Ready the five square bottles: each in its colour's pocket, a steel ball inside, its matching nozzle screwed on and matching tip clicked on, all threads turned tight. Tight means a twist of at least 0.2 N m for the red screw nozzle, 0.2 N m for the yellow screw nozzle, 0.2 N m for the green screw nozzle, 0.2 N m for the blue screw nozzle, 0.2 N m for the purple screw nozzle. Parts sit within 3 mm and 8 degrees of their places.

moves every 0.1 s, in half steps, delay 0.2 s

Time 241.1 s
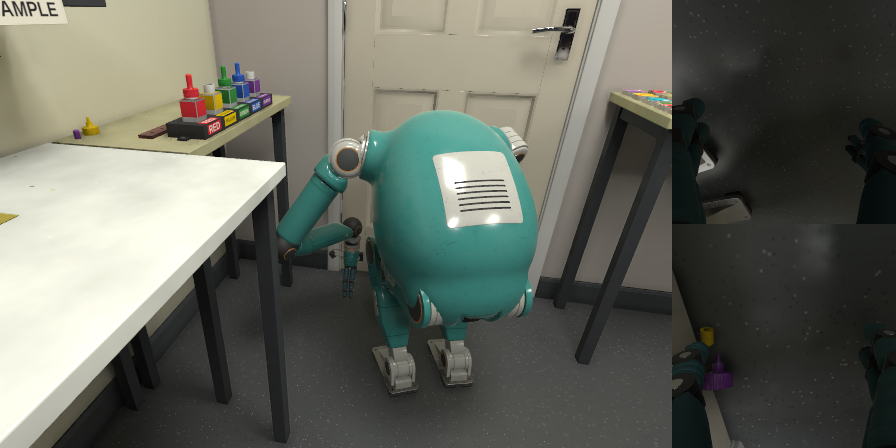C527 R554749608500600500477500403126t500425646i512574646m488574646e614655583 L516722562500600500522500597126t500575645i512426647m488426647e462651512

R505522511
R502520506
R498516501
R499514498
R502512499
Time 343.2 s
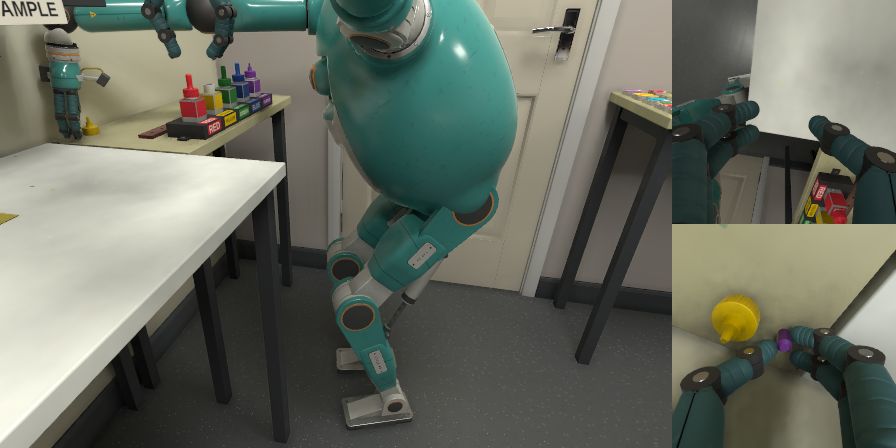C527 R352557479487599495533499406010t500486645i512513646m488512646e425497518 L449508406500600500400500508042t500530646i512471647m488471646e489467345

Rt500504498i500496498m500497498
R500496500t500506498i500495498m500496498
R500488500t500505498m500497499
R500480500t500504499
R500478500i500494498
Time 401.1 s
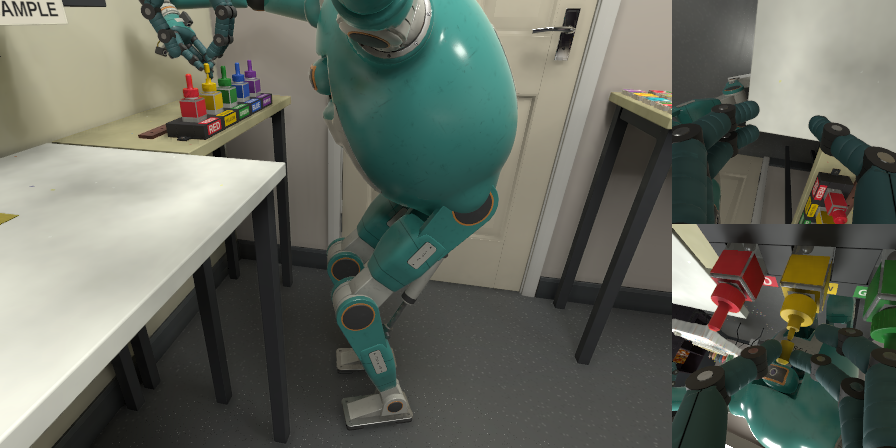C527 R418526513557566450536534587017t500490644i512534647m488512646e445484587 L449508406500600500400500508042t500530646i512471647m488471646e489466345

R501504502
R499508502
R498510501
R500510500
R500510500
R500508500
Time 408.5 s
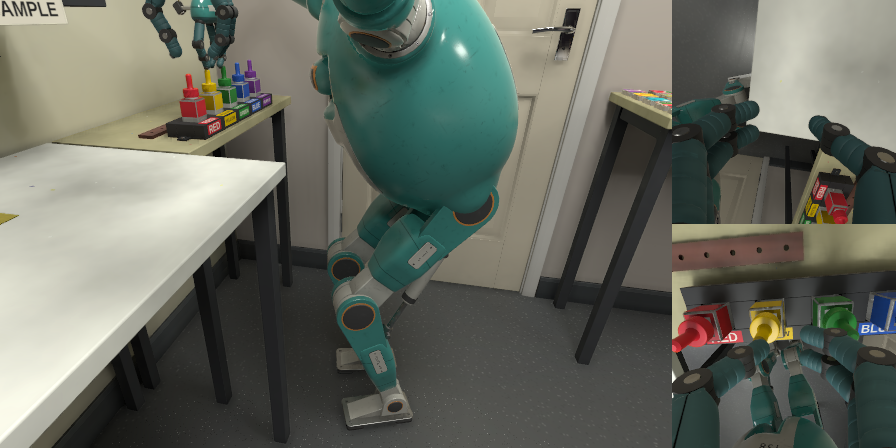C527 R423524518498600497526503597028t500478646i512523647m488522646e452468588 L450508406500600500400500508042t500530646i512471647m488471646e489466345

R496476501t500501498
R488480509t500514499
R473482524t500516500
R451472542i500501500
R438464554
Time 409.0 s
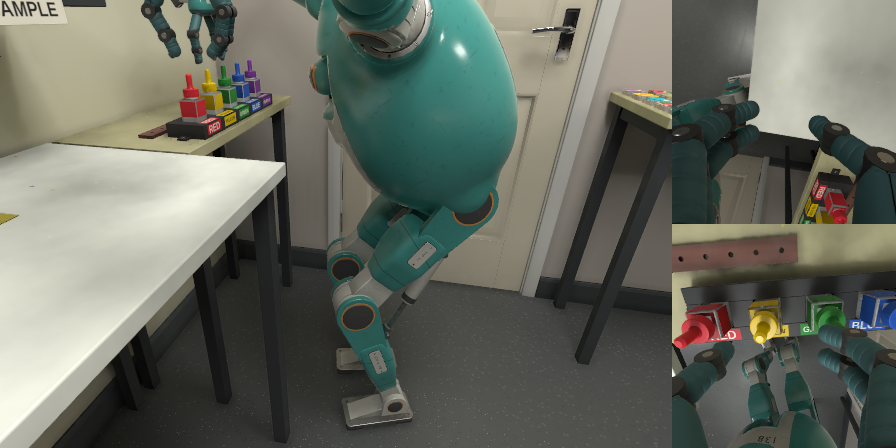C527 R423520518500600500526500597072t500448646i512537647m488537646e451467587 L449508406500600500400500508042t500530646i512471647m488471646e490466345

R435462557t500502500
R441466551
R458476536
R477486521
R490494509
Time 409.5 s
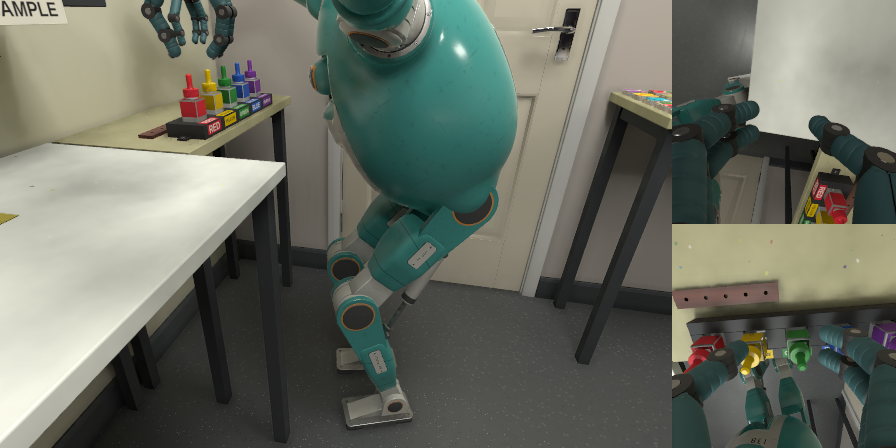C527 R407511533500600500526500597060t500461645i512538647m488538646e453467589 L449508406500600500400500508042t500530646i512471647m488471646e490466345

hold
hold
hold
hold
hold
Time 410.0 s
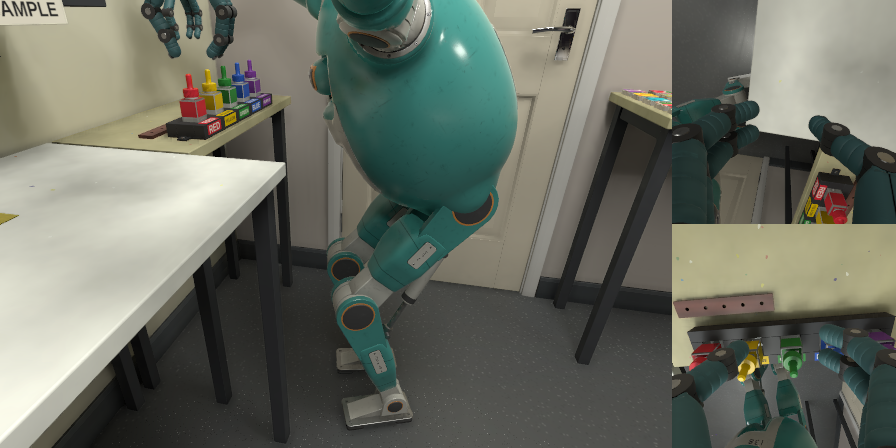C527 R404509535500600500526500597060t500461645i512538647m488538646e453467589 L449508406500600500400500508042t500530646i512471647m488471646e490466345

hold
hold
hold
hold
hold
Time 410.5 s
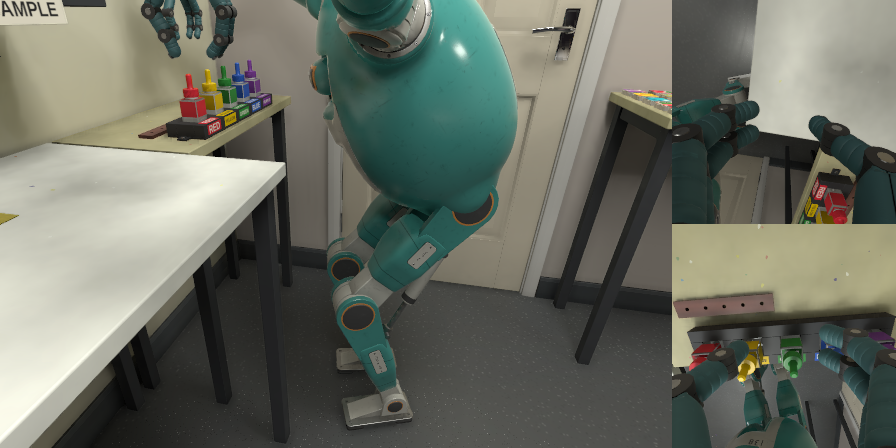C527 R404509535500600500526500597060t500461645i512538647m488538646e453467589 L449508406500600500400500508042t500530646i512471647m488471646e490466345

done
